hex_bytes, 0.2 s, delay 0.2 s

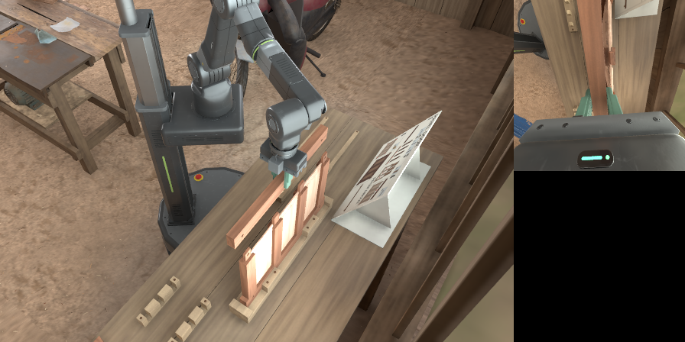R 52 930 731, -1 100 0, 82 1 -57, 24. Base. Camera 2072, -1 77 63, 100 1 0

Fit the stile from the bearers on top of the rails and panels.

8017FF8268127F6801FFF800800800
